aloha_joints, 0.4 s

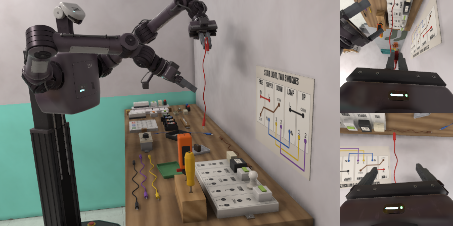R joints -52 142 60 99 -31 6 121, 647 -49 334, 60 51 -61, -64 77 0, 110. L joints 122 10 -97 33 -69 43 72, 704 34 485, 37 -64 -67, 87 50 0, 10. Torso joints 692. Base. Camera 1088 -1279 546, -38 89 -23, 92 38 -5
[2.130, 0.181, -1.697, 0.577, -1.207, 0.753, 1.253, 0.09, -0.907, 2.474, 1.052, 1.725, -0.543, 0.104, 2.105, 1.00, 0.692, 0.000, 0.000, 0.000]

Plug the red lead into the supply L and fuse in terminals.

[2.124, 0.194, -1.681, 0.597, -1.208, 0.736, 1.255, 0.00, -0.907, 2.476, 1.052, 1.726, -0.544, 0.102, 2.107, 1.00, 0.692, 0.000, 0.000, 0.000]
